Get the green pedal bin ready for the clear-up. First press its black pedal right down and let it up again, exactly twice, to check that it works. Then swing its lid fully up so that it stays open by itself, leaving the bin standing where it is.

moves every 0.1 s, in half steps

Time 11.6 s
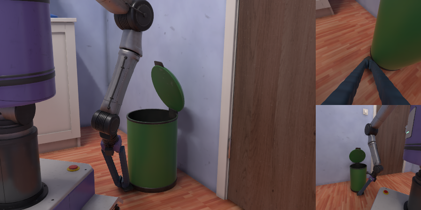C514 R459687607509587549599499484000e476494582

R498490499
R498482499
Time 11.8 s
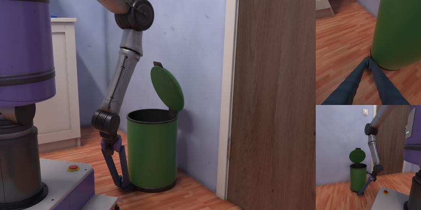C514 R458686607508587549599499484000e476494582

R500478500
R500476500
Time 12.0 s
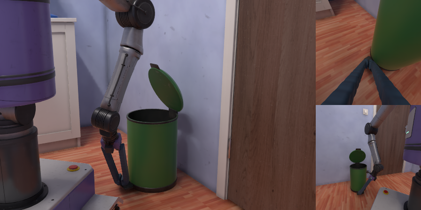C514 R458683607508587549599500484000e477492583

R500476500
R502476501
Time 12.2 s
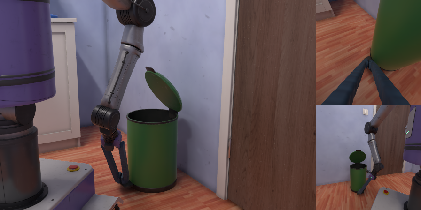C514 R458681607508587549599500484000e478490584

R500474500
R497464498503500499500
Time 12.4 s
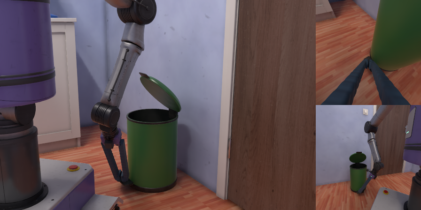C514 R458678607508587549599500484000e479488584

R494452499506500499500
R492436497510500499500
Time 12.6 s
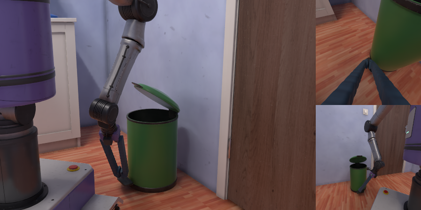C514 R458673606509585551599499484000e480485585

R489422498513500498500
R487410499517500499500
